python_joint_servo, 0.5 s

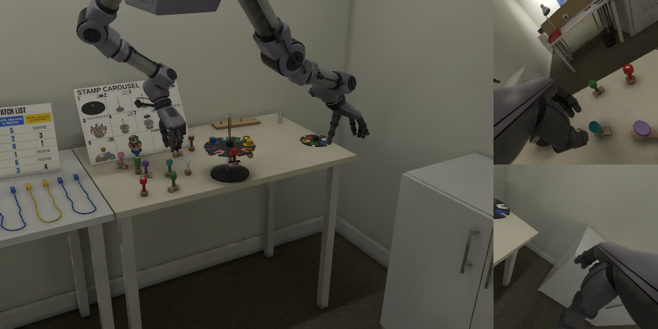R joints 33 -16 36 152 35 -158, 604 17 991, 0 0 -100, 100 0 0, 96, tips 15 -12 123, 26 105 124, 5 106 125, -16 106 122, -40 102 103. L joints -35 36 90 81 -56 -106, 120 383 917, 0 0 -100, -18 98 0, 34, tips 15 -22 124, 23 -71 126, 5 -71 126, -11 -40 66, -27 -38 59. Torso joints 769. Base. Camera -496 -1236 1608, 46 79 -41, 87 -50 1
right.servo_j([0.579, -0.276, 0.627, 2.651, 0.615, -2.750])
right.gripper.move(0.096)
right.move_thumb(0.015, -0.012, 0.123)
right.move_index(0.026, 0.105, 0.124)
right.move_middle(0.005, 0.106, 0.125)
right.move_ring(-0.016, 0.106, 0.122)
right.move_little(-0.040, 0.102, 0.103)
left.servo_j([-0.619, 0.630, 1.573, 1.415, -0.986, -1.850])
left.gripper.move(0.034)
left.move_thumb(0.015, -0.022, 0.124)
left.move_index(0.023, -0.071, 0.126)
left.move_middle(0.005, -0.071, 0.126)
left.move_ring(-0.011, -0.040, 0.066)
left.move_little(-0.027, -0.038, 0.059)
torso.move(0.769)
base.move(0.000, 0.000, 0.000)

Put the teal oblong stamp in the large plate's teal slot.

right.servo_j([0.579, -0.276, 0.626, 2.651, 0.615, -2.749])
left.servo_j([-0.501, 0.527, 1.335, 1.408, -1.008, -2.007])
left.move_index(0.023, -0.072, 0.126)
